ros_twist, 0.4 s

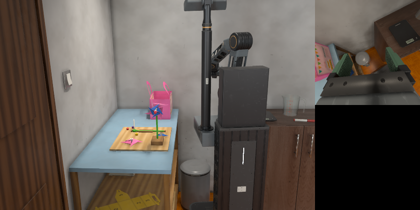R 405 0 335, 68 -34 -65, -44 -90 1, 87. Base. Camera -1595 466 700, 96 -2 -27, -3 -100 -3

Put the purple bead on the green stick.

twist: {linear: {x: 0.046, y: 0.161, z: -0.026}, angular: {x: -0.04, y: 0.06, z: 0.72}}
gripper: {position: 0.083}
cmd_vel: {linear: {x: 0.000, y: 0.000}, angular: {z: 0.002}}
